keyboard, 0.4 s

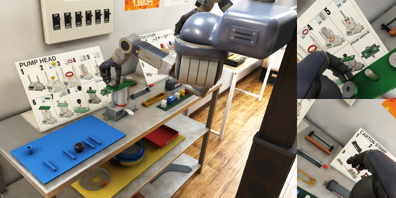R 205 292 1254, 0 100 0, -78 0 63, 96, tips 15 -12 123, 21 106 124, 4 106 125, -13 107 122, -28 104 102. L -130 477 1055, 0 100 -1, 78 0 -63, 33, tips 15 -19 125, 24 -67 125, 6 -67 125, -10 -43 56, -22 -42 51. Base. Camera 643, 3 46 89, 100 -7 0

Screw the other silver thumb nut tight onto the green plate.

L> a21 s2 z11 thumb -1 3 -1 index 0 -3 0 middle 0 -3 0 ring 0 2 5 little 0 2 5
